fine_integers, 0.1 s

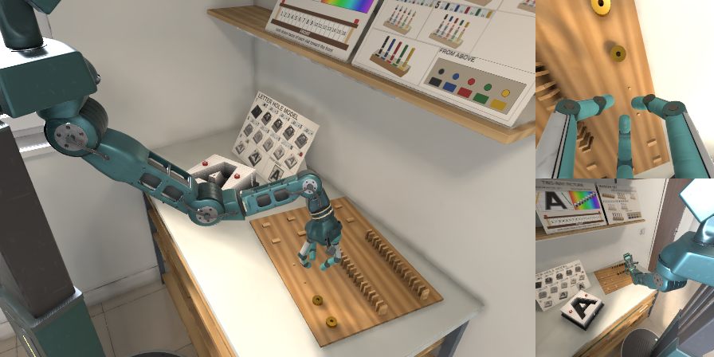R 427 -408 924, -13 8 -99, -17 98 11, 28, tips 0 -27 151, 18 10 150, -17 10 150. Base. Camera -273 -758 1713, 67 49 -55, 60 -80 1
42695,-40753,92391,2683,-30015,-1455,2824,0,-2697,15103,1754,1012,14977,-1735,1002,15004,0,0,0

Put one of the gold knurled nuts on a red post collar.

38905,-45668,92240,1365,-30499,-903,3781,0,-2820,15277,2431,1384,15265,-2439,1389,15295,8,0,0
